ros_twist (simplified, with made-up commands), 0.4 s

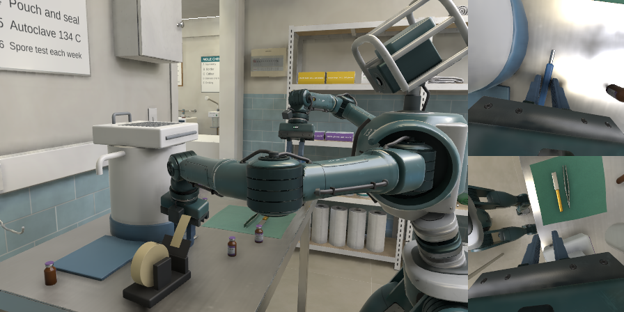R 345 -129 172, 0 30 -95, 100 0 0, 24. L 538 251 21, 14 -23 -96, -98 9 -16, 21. Base. Camera 126 971 379, 36 -92 -17, -93 -36 1

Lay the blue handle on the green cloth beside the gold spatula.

right_twist: {linear: {x: -0.001, y: 0.000, z: 0.001}, angular: {x: 0.00, y: 0.00, z: 0.00}}
right_gripper: {position: 0.024}
left_twist: {linear: {x: 0.000, y: 0.000, z: 0.000}, angular: {x: 0.00, y: 0.00, z: 0.00}}
left_gripper: {position: 0.000}
cmd_vel: {linear: {x: 0.000, y: 0.000}, angular: {z: 0.000}}
